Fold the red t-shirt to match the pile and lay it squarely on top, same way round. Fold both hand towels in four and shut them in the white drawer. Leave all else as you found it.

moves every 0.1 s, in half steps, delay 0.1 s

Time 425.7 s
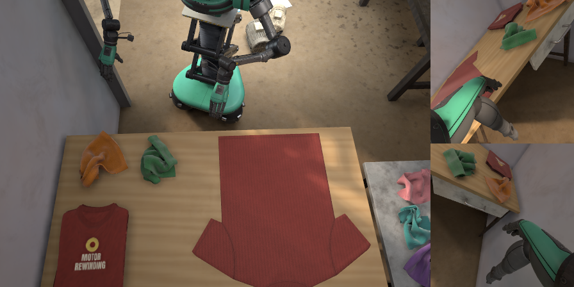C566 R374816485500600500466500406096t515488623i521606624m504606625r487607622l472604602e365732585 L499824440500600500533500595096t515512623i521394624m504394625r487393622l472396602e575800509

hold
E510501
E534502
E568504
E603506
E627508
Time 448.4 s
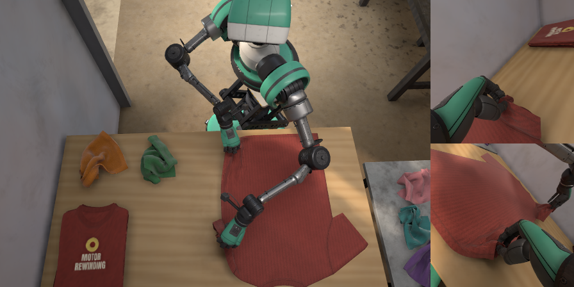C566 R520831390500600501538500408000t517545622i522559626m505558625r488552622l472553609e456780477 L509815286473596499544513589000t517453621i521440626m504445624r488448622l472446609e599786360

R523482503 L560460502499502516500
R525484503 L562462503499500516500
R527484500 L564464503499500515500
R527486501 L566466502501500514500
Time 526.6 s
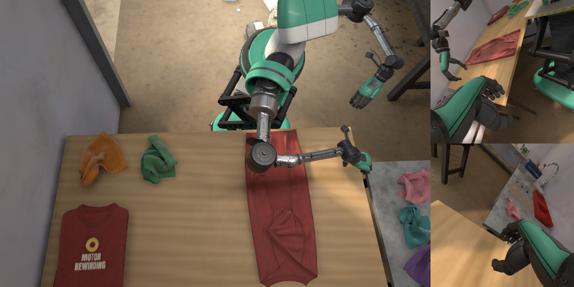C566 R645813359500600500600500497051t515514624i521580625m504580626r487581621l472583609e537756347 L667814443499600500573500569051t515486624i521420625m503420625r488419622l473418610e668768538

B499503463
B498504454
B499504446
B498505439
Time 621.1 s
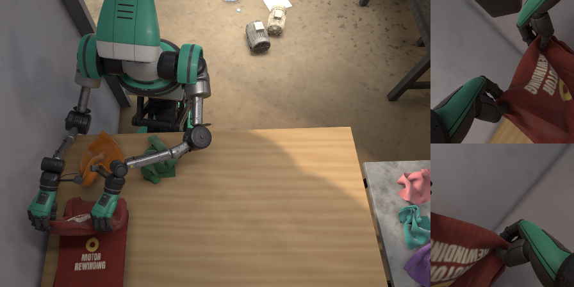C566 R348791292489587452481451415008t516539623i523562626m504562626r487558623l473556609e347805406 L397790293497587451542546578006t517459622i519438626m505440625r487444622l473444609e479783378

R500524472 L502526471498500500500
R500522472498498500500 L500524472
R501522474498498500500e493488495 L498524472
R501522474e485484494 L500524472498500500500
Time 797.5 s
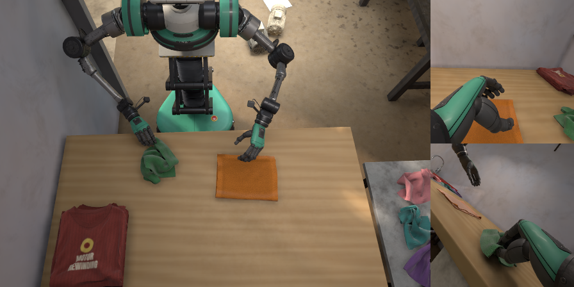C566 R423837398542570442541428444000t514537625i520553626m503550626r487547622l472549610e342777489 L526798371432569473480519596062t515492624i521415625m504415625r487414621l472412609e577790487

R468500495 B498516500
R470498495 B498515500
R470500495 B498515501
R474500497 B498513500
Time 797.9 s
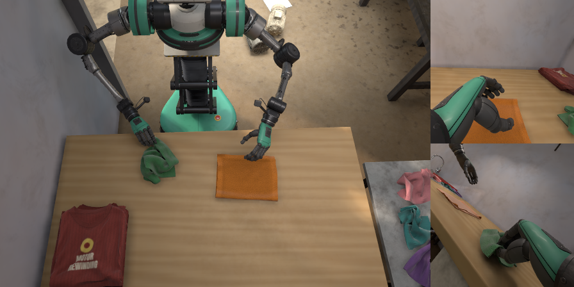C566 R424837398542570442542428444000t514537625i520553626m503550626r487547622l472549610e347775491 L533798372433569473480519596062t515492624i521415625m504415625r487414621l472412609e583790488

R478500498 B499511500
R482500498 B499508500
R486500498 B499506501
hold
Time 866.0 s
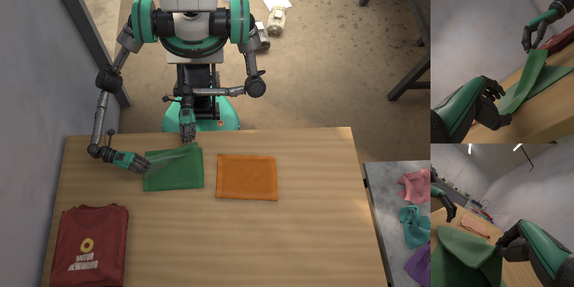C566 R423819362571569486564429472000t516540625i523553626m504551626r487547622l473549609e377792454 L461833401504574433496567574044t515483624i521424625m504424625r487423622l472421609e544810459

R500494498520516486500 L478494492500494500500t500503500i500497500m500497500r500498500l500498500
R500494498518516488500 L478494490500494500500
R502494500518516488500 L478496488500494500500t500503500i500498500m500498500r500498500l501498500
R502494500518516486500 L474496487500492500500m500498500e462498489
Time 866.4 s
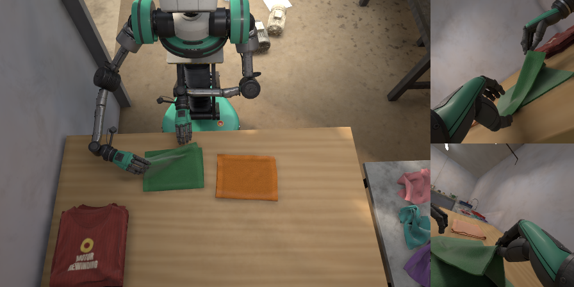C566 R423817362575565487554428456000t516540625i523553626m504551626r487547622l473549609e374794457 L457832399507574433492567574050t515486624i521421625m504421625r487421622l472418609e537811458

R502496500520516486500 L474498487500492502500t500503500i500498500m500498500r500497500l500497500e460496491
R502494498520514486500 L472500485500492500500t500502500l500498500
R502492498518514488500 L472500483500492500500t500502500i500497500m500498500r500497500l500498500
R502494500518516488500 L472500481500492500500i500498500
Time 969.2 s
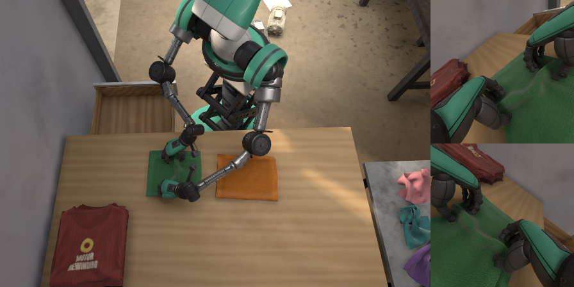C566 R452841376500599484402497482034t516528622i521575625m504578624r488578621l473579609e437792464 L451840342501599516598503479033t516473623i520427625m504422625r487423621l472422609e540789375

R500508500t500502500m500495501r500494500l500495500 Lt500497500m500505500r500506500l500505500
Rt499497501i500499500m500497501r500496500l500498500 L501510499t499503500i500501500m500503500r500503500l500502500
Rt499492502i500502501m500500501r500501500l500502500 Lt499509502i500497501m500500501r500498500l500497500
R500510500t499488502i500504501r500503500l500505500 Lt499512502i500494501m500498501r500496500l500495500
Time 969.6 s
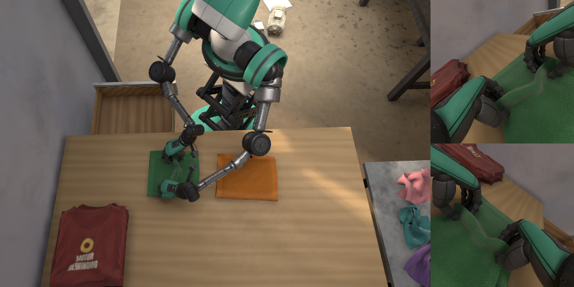C566 R451841376499599484402496482032t516528623i521573625m504575625r488574621l473575609e437792464 L451840342500599516598503479030t516472623i521429625m504426624r488427621l472425609e540790375

Rt499489501m500501500l500504500 Lt499512502
R500510500t499489501i500503500r500503500 Lt499511501i500496500m500498501r500496500
Rt499490501i500503500m499501501 L501510499t499510501i500499500m499498501
Rt498491501 Lt499509500m499497501r500497501
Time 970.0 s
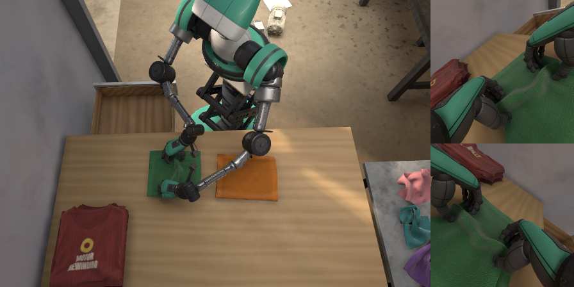C566 R451841376500599484402497483042t516519624i521576625m504577625r488577621l473579609e437792464 L451840342500599516598503479042t515481624i521423625m504425625r488423621l472421609e540789375

Rt499497501i500499500m500498501r500499501l500498500 Lt499503500i500502500m499500500r500501501l501502500
Rt499505500i500497500m500499500r500494500l500494500 Lt500495500m500501500r500506500l501506500
R500510500t500512498i500494499m500498499 L501510499t500488499i500505500m500503500
Rt501518496i500491498m500496499r500495500 Lt501482497i500507499m500504499l500503500
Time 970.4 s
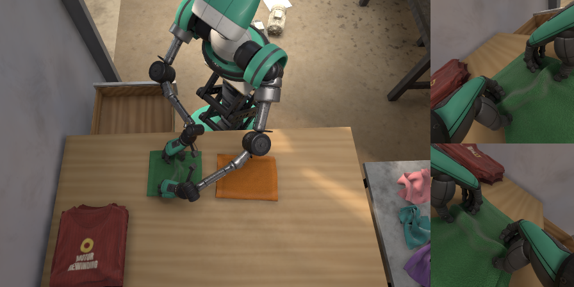C566 R452840376500599484402497482039t516521624i521574625m504575625r488573621l472574609e437792464 L451840342501599516598503479039t515480624i521426625m504425625r488427622l473426609e540789375

Rt501516497i500492499m500496500r500496500l500498500 Lt501482496i500508498m500505499r500503500l500502500
Rt500510498i500494499m500496500r500496500l500497500 L501508499i500506499m500505500r500504500l500503500
Rt499506499i500495500m500495500r500495500l500496500 Lt500496499m500504500r500505500l500503500
Rr500495500l500496500 Lm500504500r500505500l500503500
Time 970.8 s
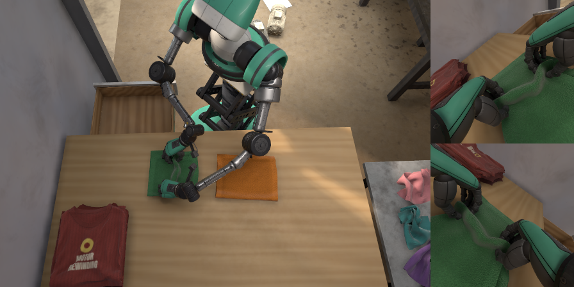C566 R451841376499599484402496482018t517536621i521566624m504572624r488570622l472570609e437792463 L450840342500599516598503479017t516464621i521433624m504430624r488431621l473429609e540790375

Ri500497500m500496500r500495500l500497500 L503510497t500499501i500503500m500504500r500504500l500503500
Ri500497500m500496500r500495500l500497500 Lt500498500l500503500
R501510501t500503500i500496500m500496500l500497500 Lt500495499i500504499m500504500r500503500
Rt500506499i499495499m500496500r500496500 L504510499t500493498i500505499m500504499r500504500l500503500
Rt500507498i499495498m500496499l500498500 Lm500504499
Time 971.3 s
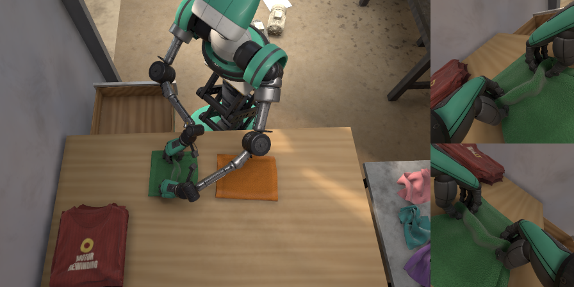C566 R451841376499599484402496482014t516537622i521563625m505568625r488566622l472566609e437792463 L450840342500599516598503479013t516463621i521435624m504433624r488434622l473433609e540790375

Rt500508497i500494498m500495499r500496500l500498500 L503510497501498499500t500493498i500505499m500504499
Rt500508498l500498500 L503510497m500504500r500503500l500501500
Rr500497499 Lt500493498l500501500
Rr500496499 Li499505499m500504500l500501500
Rt500508497i499494498m500496499r500497499l500499500 Lt500493498r500503500l500501500
Ri499493498 Lt500492498i500506499m500504499l500501500
Rl500499500 Lm500504499l500501500
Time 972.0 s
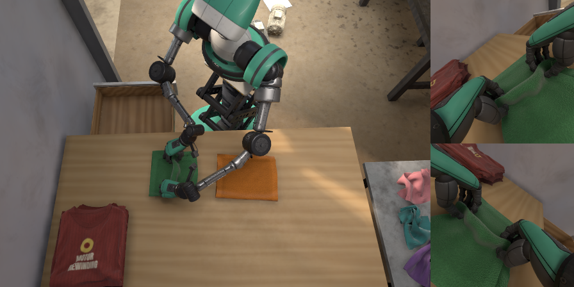C566 R451841376499599484402496482010t516539622i521562624m505565624r488564622l472562609e437792463 L450840342500599516598504479010t516461622i521437625m504436625r488437622l472437609e541790375

Rm500496500 Li500507498m500505499r500503499l500502500
Lt500491497r500504499
hold
Rl500499500
hold
L504510496
hold
hold
Lm500505499
hold
hold
Ll500501500
Lr500503500
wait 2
R501508501 L504508496
R500504503501502496500e494492500 L506506494r500504498
R500498503e490484498 L506502494500498497500
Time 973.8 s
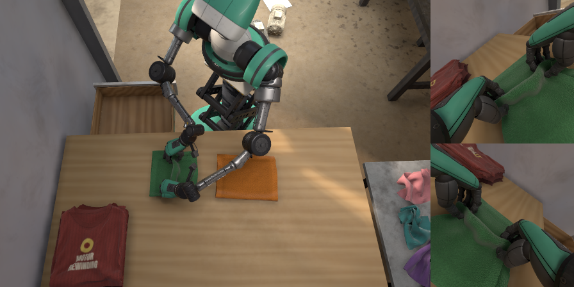C566 R451840376500599484402497483009t516539622i521562624m505564625r488563621l472561609e437791463 L451840342500599516598504479009t516461622i521437625m504437625r488439622l472439609e541790375

R499492504e489482497 L504496493i499507498r500503499
R499488504501502499500t501508497i500493498e490484496 L504492493500498497500
R499484504m500497499e489482494 L503486494t500490497
R500482503r500499500e490480496 L501484496i500508498
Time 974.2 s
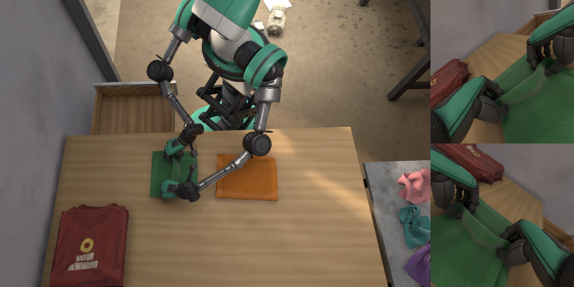C566 R451839376501599484401498484008t516539622i521562624m505563625r488562621l472561609e435788463 L451839341501599516598502480009t517461622i521437625m504437625r488441621l472439609e541789375

R500482503t500509497e490480496 L501482496m500504499
R501482504 L501480496t500490496l500501500
R501482504r500499500 L500480497m500505499
R500482503i499492498l500499500 L499478496t500489496i499509498r500502500
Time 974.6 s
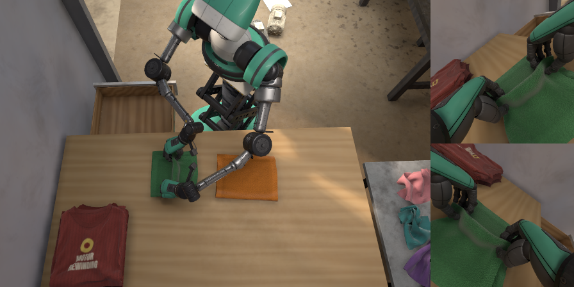C566 R452835376501599484401498484008t517540622i521562625m505563625r488561621l472561609e433785462 L451836341501599516598502480008t517461623i521437625m504438625r488441621l472440609e541788374

R500482503 L499480496
R500482503m500497499r500499500 L501480496l500501500
R500482503 L501480496t500488496i500509497m500505498r500502499
R499482504r500498499 L501480496
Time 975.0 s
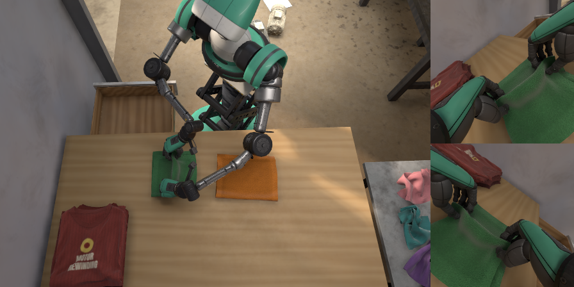C566 R452832376501599484401498484008t517540622i521562625m505563625r488561621l472560609e433784462 L451832341501599516598502480008t517461623i521438625m504439625r487442622l472441609e542787374

R499482504 L500480497
R499486504 L500484497l500501500
R500490503t500509497 L500486494
R500494503
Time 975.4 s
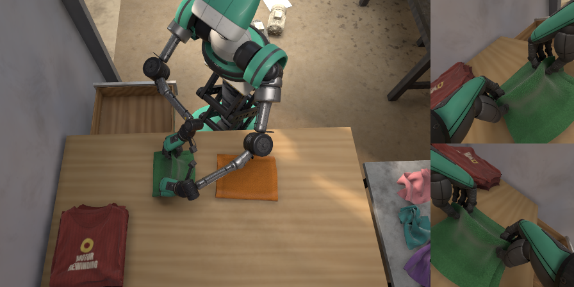C566 R451829376501599484401498484008t517540622i521562625m505563625r488560621l472560609e432783462 L451829341501599516598502480007t517461623i521438625m504439625r487443621l472442609e542786373

Rm500497499
Rt500509497i500491498
hold
Rt500510497m500496499l500499500
Ri499491497
R500494503l500499500 L501492499
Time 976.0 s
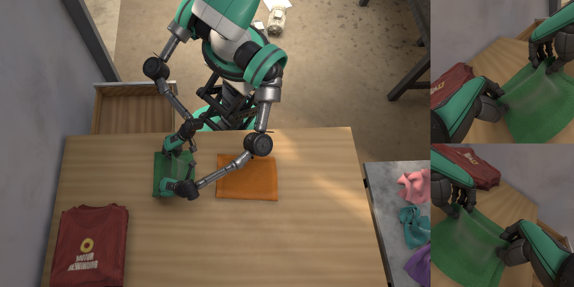C566 R451828376501599484401498484007t517540623i521562626m505562625r488559621l472559609e432783462 L451829341501599516598502480007t517461623i521438625m504439625r487443621l472442609e541786373

R500486503501498501500t500511496i499490497m500495499l500499500 L500482500
R499472501501496501500 L501470501497498500500
R499460501l500499500 L500458503
R497452503500498500500i500489497 L501450504497496500500
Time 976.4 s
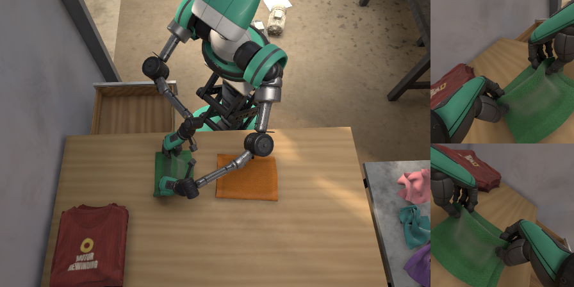C566 R451824376501599485402498482007t517540623i521562626m504561625r488559621l472558609e432781461 L451824341501599515598502481007t517461623i521438625m504439625r487443621l472442609e543785372

R499450504500496500500t500512496l500499500e486476500 L501448507500496500500
R497450508500494500500e482476504 L504448510501494499500
R496450513501490499500m500495498e476478510 L507450513500490497500
R493454518500486497500l500499500e469478516 L510452519499486499500
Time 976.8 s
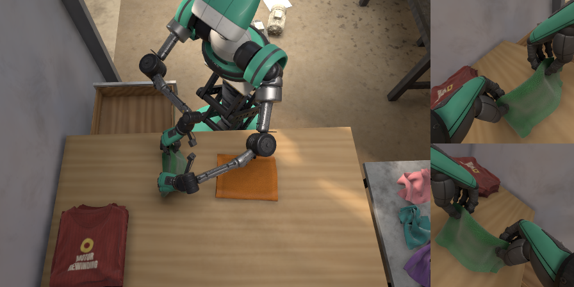C566 R451814378502599485402498478007t517540623i522561626m504561625r488559621l472558609e428777462 L452814343501599515599501485007t517461623i521438625m504439625r487443621l472442609e545782371

R488458522500480497500t499513495i499489496e460468525 L512458524500482497500
R487462524501478499500e459466529 L512462527501480499500
R485468525501478499500m500495498e463474531 L514468528501478499500
R487476527501478499500 L515478530500478500500
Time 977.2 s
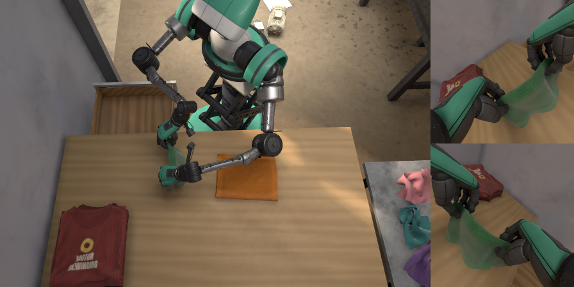C566 R448807382505599486407500465006t518540623i521561626m504561625r488559621l472557609e421771467 L454806348500599515600500498007t516461623i521438625m504439625r487443621l472442609e552781370

R488480525500478500500 L516482531500478500500
R490484527500478500500t499513495 L515484533500478500500
R488488528500478500500 L515488536501478499500
R488490528501476499500 L515490536501478499500
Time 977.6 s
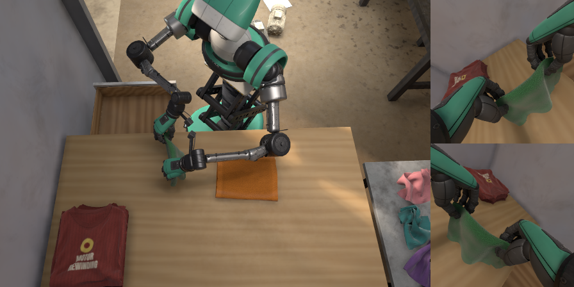C566 R446803387508599486413500451006t518539623i521561626m504561625r488559621l472557609e415770474 L457803354498599515599500514007t516461623i521438625m504439625r487443621l472442609e559781371

R490492527503476500500 L515492536500478500500
R491494525501478501500 L518492536500478500500i499509497
R493496524500478500500 L518494536500478500500
R491498522500478500500 L518498536501478499500
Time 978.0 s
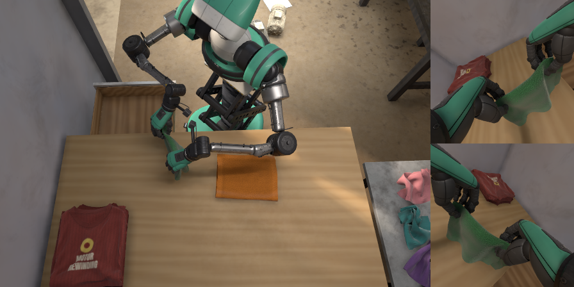C566 R444802392509599488422500438006t519539623i521561626m504560625r488559621l472557609e410770482 L460802362495599515596500529007t515461623i521438625m504439625r487443621l472442609e565780371

R491498522500478500500 L515498536500478500500
R493498521500478500500 L516500534500476500500e523490500
R494498520500478500500 L518500536500476500500
R495500518500476500500 L519500534501478499500
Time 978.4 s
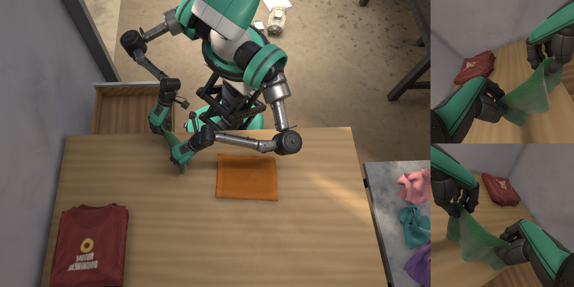C566 R443802396511599490432500426006t519539623i521561626m504560625r488559621l472557609e407771489 L463802368493599514590501544007t515461623i521438625m504439625r487443621l472442609e570779372

R497498517500476500500 L518500536501478499500
R498500516500480500500 L516500531499480499500
R498500513501484499500 L514500526499484499500
R500500508501490499500 L510500516500490500500
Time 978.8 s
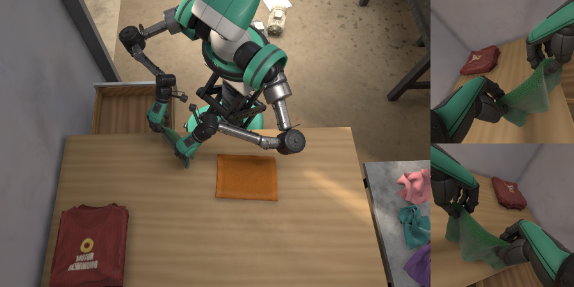C566 R442802400513599492444500417006t520539623i521561626m504560625r488559621l472557609e405771495 L466801375491599512583500556008t514461623i521438625m504439625r487443621l472442609e572779372

R500498503500496500500
hold
hold
L500498500
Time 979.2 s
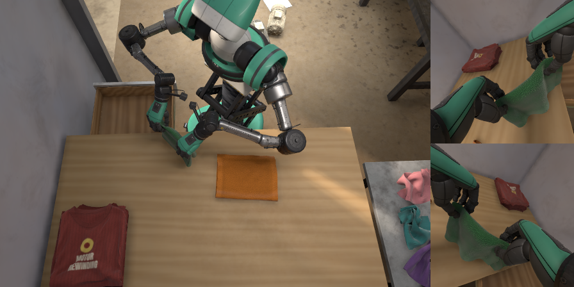C566 R442802400513599492445500416006t520539623i521561626m504560625r488559621l472557609e404771495 L467802375491599513582500557008t514461623i521438625m504439625r487443621l472442609e573779372

hold
hold
hold
hold
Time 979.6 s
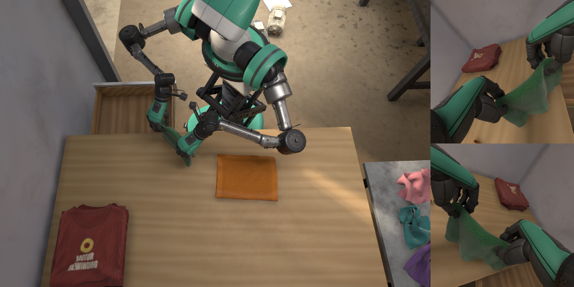C566 R442802400513599492445500417006t520539623i521561626m504560625r488559621l472557609e404771495 L467802376491599513582500557008t514461623i521438625m504439625r487443621l472442609e573779372

hold
Lt503487495
hold
hold
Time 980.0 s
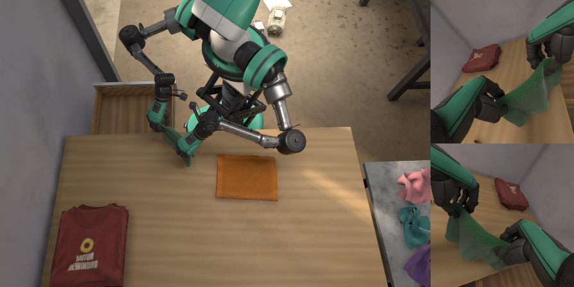C566 R442802400513599492445500417006t520539623i521561626m504560625r488559621l472557609e404771495 L467802376491599513582500557007t514461623i521438625m504439625r487443621l472442609e573779372

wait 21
B501500495
B502501485
R499500501 B504502472
B506502460
B508502449
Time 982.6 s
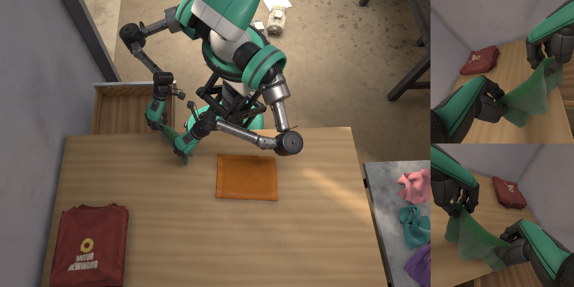C566 R438802403512599491441500419006t519539623i521561626m504560625r488559621l472557609e405771502 L461801377492599513585500553007t514461623i521438625m504439625r487443621l472442609e565779368

B510503439
B511504430
B512504423
B512504419
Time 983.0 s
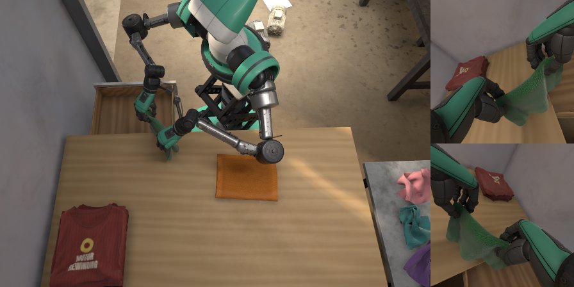C566 R423802415511599489428500431006t519539623i521561626m504560625r488559621l472557609e408771519 L441802386494599514593500537007t515461623i521438625m504439625r487443621l472442609e540779358

B512504416
B513504415
B513504415
B513504419
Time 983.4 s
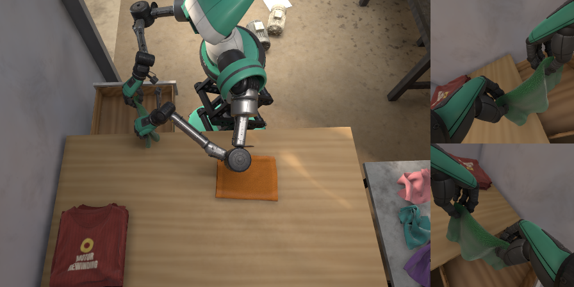C566 R406802435508599487414500449006t518539623i521561626m504560625r488559621l472557609e416771540 L418801402498599515599500515007t516461623i521438625m504439625r487443621l472442609e507779352

B511504424
B511503431
B509503438
B508503448
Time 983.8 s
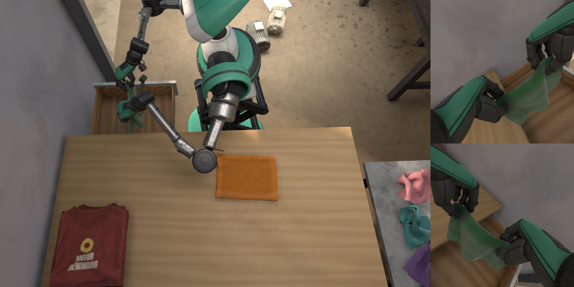C566 R395802457505599485405500470006t517540623i521561626m504561625r488559621l472557609e426771556 L399802423501599515600500492007t517461623i520438625m504439625r487443621l472442609e479779354

B506502459
B505501472
B502501484
hold
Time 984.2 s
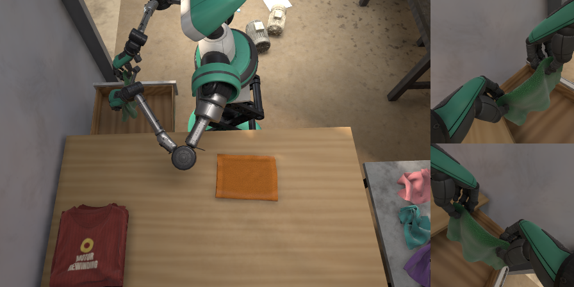C566 R392802467503599485402500478006t517540623i521561626m504561625r488559621l472557609e432771562 L393802432502599515599500484007t517461623i520438625m504439625r487443621l472442609e466779356

hold
hold
hold
hold
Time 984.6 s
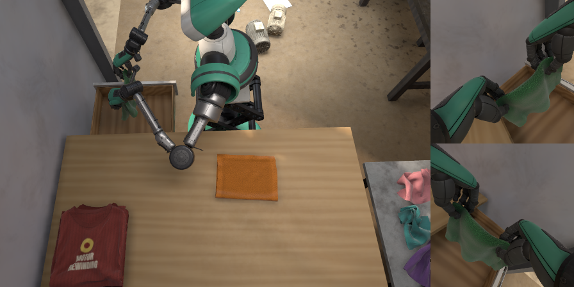C566 R393802467503599485402500479006t516540623i521561626m504561625r488559621l472557609e432771562 L393801432502599515599500483007t517461623i520438625m504439625r487443621l472442609e467779356

hold
hold
hold
hold
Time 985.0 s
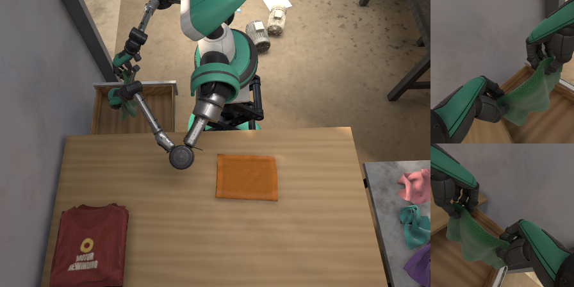C566 R393802467503599485402500479006t516540623i521561626m504561625r488559621l472557609e432771562 L393802432502599515599500483007t517461623i520438625m504439625r487443621l472442609e467779356

hold
hold
hold
hold
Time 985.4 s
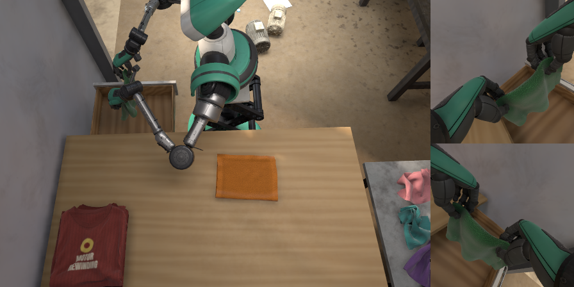C566 R393802467503599485402500479006t516540623i521561626m504561625r488559621l472557609e432771562 L393802432502599515599500483007t517461623i520438625m504439625r487443621l472442609e467779356

hold
hold
hold
hold
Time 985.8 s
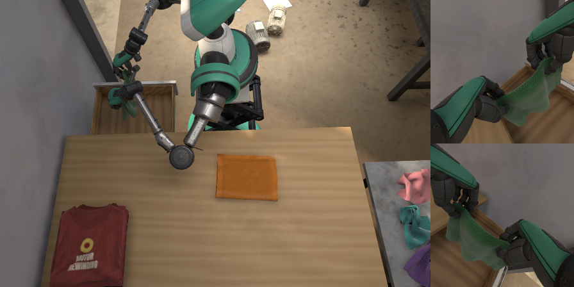C566 R393802467503599485402500479006t516540623i521561626m504561625r488559621l472557609e432771562 L393802432502599515599500483007t517461623i520438625m504439625r487443621l472442609e467779356

hold
hold
hold
hold
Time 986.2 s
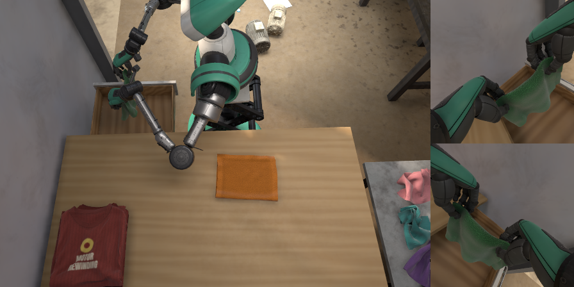C566 R393802467503599485402500479006t516540623i521561626m504561625r488559621l472557609e432771562 L393802432502599515599500483007t517461623i520438625m504439625r487443621l472442609e467779356

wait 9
R506504500 L506506500
R510512500 L512512502
R518522502500500498500 L520522503500500498500
R522526503 L524528503
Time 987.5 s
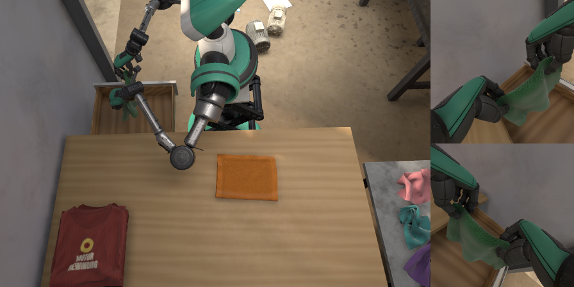C566 R395805467504599485402501479006t516540623i521561626m504561625r488559621l472557609e433772562 L396805433503599515599499483007t517461623i520438625m504439625r487443621l472442609e468779355

R524530503500498498500 L526532503500500496500
R524532503500498496500 L526532503
R524534503 L526532503500500496500
R524534503500498496500 L526534503
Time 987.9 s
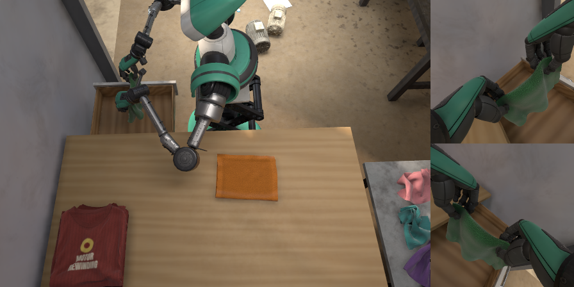C566 R399811467506599485403503478006t516540623i521561626m504561625r488559621l472557609e435776564 L400811433505599515599498484007t517461623i520438625m504439625r487443621l472442609e472779354

R522534503 L524534505498500496500
R522534503502498496500 L524536503
R520536503 L522536503500500496500
R520536503500498496500 L520536503500500496500
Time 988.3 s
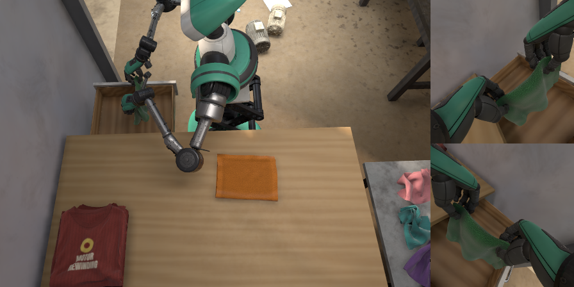C566 R404819468508599486403505477006t517539623i521560626m504561625r488559621l472557609e437779565 L405819434507599515599495484007t517461623i520438625m504439625r487443621l472442609e475780353

R520536503500500496500 L520536503500500496500
R520536503500500496500e508508506 L520536503498500496500
R520538503502500496500 L520536503
R518536502502498496500 L518536502500500496500
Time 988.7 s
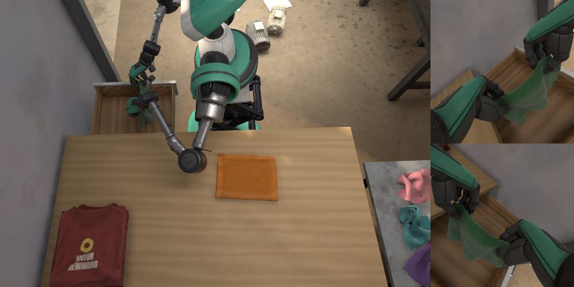C566 R408825468511599487403507476006t517539623i521560626m504561625r488559621l472557609e438781566 L409825434509599514598493484007t517461623i520438625m504439625r487443621l472442609e477781353

R518538502500498496500 L518538502500500494500
R516538502500500496500 L518538502
R514540502500500494500 L514538502498502496500
R510538500502500494500 L512538500498502494500
